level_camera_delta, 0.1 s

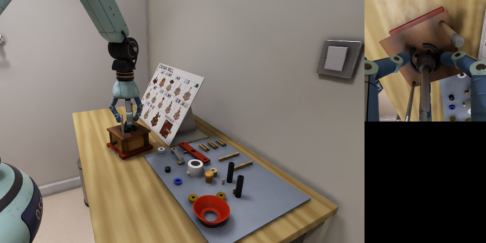R -193 310 746, -1 100 -1, 98 1 -18, 52, tips 0 -34 147, 29 17 146, -29 17 147. Base. Camera 428, 1 39 92, 100 -3 0

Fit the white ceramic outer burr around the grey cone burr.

R500464500500500500506t500497500i503501500m497501500 B500500500
